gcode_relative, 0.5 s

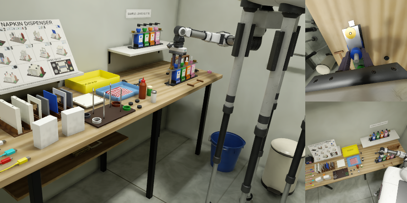R 575 294 133, -1 0 -100, 84 55 0, 33. Base. Camera -1061 1085 581, 86 -34 -38, -33 -94 8

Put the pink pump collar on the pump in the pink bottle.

G91 G1 X-0.3 Y-0.6 Z0.0 A0.0 B0.0 C0.0 S42.8
